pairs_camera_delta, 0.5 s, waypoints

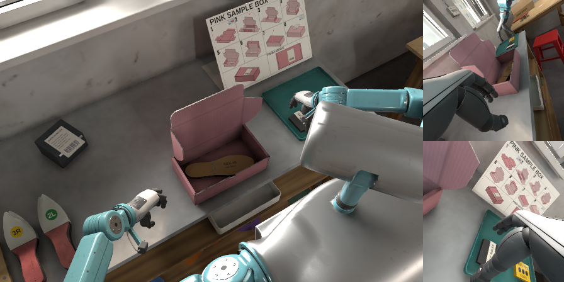R 296 -81 1314, 1 57 82, -33 -77 54, 94, tips 15 -8 124, 21 101 125, 4 101 125. L -150 198 1072, 16 46 88, -41 84 -36, 40, tips 15 -19 124, 21 -74 125, 4 -75 125. Base. Camera 1931, 0 -57 -82

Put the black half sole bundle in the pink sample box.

R: position x=+44 y=-49 z=+42 rotation rx=+0.5 ry=-8.3 rz=-11.9 grip=-1 thumb thumb_x=+0 thumb_y=+0 thumb_z=+0 index index_x=+0 index_y=+0 index_z=+0 middle middle_x=+0 middle_y=+0 middle_z=+0 | L: position x=+0 y=+0 z=+0 rotation rx=-0.1 ry=+0.0 rz=+0.0 grip=-1 thumb thumb_x=+0 thumb_y=+0 thumb_z=+0 index index_x=+0 index_y=+0 index_z=+0 middle middle_x=+0 middle_y=+0 middle_z=+0 | base forward=+0 left=+0 turn_left=+0.0
